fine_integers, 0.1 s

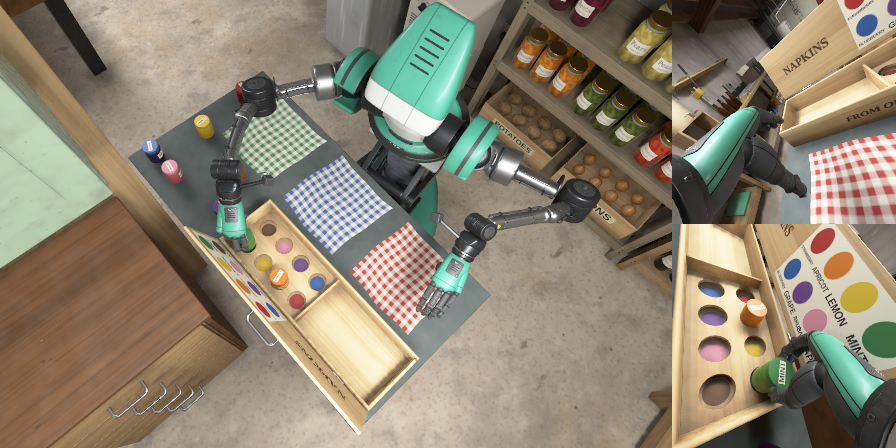R 682 -180 102, 1 1 -100, 78 63 1, 41, tips 16 16 124, 23 74 125, 6 72 126, -10 42 56, -22 42 51. L 522 329 155, 35 2 -94, -94 -7 -35, 96, tips 15 12 123, 21 -106 124, 4 -106 125, -13 -107 122, -28 -104 102. Base. Camera 902 237 1264, -33 -18 -93, -59 81 5
68196,-18035,10213,13457,28317,157,4149,1582,1647,12439,2342,7371,12524,578,7222,12562,-1007,4249,5600,-2162,4155,5083,52243,32850,15481,-21048,19474,-3569,9600,1509,1199,12309,2108,-10566,12423,400,-10619,12530,-1252,-10690,12154,-2812,-10437,10222,0,0,0

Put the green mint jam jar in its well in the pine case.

68238,-18017,9713,13453,28320,156,2665,1669,3746,12041,2259,6289,12299,567,6265,12293,-1046,4199,5582,-2098,4109,5124,52229,32842,15488,-21047,19475,-3573,9600,1509,1199,12309,2108,-10565,12424,400,-10619,12530,-1252,-10690,12154,-2812,-10437,10222,-2,-1,1
